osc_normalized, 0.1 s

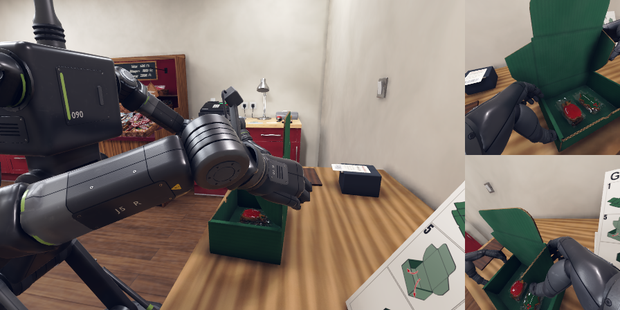R 567 -116 1007, -17 77 -61, 98 18 -5, 63, tips 15 7 124, 21 85 125, 4 86 125, -13 86 122, -28 89 109. L 517 95 932, 0 -55 -84, -98 16 -11, 74, tips 15 -2 125, 21 -92 125, 4 -91 125, -12 -91 121, -27 -92 108. Base. Camera 578 -570 1189, -19 95 -25, 98 19 -2

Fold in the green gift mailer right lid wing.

[0.002, -0.001, 0.005, 0.001, -0.002, -0.005, -0.20, 0.000, 0.000, 0.000, 0.000, -0.016, 0.000, 0.000, -0.016, 0.000, 0.000, -0.015, 0.000, 0.000, -0.013, 0.002, 0.000, 0.000, 0.000, 0.000, 0.000, 0.000, -0.23, 0.000, 0.000, 0.000, 0.000, 0.000, 0.000, 0.000, 0.000, 0.000, 0.000, 0.000, 0.000, 0.000, 0.000, 0.000, 0.000, 0.000, 0.000]
